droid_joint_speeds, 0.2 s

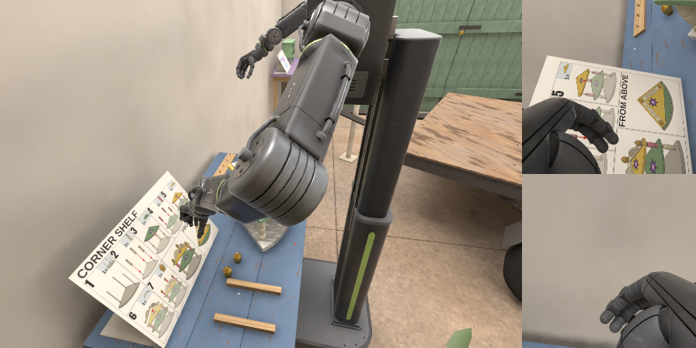R joints 24 111 -51 122 100 -12 39, 421 -380 471, 14 51 -85, 96 -26 0, 30, tips 13 18 104, 17 61 105, 3 60 105, -10 61 102, -24 62 92. L joints 21 69 -69 109 17 -23 21, 397 281 208, 20 19 -96, -67 74 1, 40, tips 13 -13 104, 20 -65 106, 5 -66 105, -8 -34 56, -18 -33 50. Torso joints 934. Base. Camera 87 742 729, 20 -81 -55, -98 -21 -4

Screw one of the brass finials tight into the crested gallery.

[0.00, 0.00, 0.00, 0.00, 0.00, 0.00, 0.00, 0.62, 0.000, 0.000, 0.000, 0.000, 0.000, 0.000, 0.000, 0.000, 0.000, 0.000, 0.000, 0.000, 0.000, 0.000, 0.000, 0.58, -0.22, -0.68, -0.21, 0.77, -0.11, -1.07, 0.50, 0.000, 0.000, 0.000, 0.000, 0.000, 0.000, 0.000, 0.000, 0.000, 0.000, 0.000, 0.000, 0.000, 0.000, 0.000, 0.000, 0.000, 0.000, 0.00]
